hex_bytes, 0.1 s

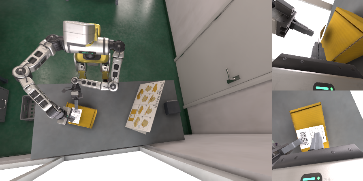R -244 1113 113, 33 94 -7, -22 0 -98, 0. L -236 1137 191, 10 16 -98, -2 99 16, 0. Base. Camera 1268, 18 94 30, 98 -19 0

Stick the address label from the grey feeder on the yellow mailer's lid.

7E0809843800800800FFF80A86A801800800800FFF800800800
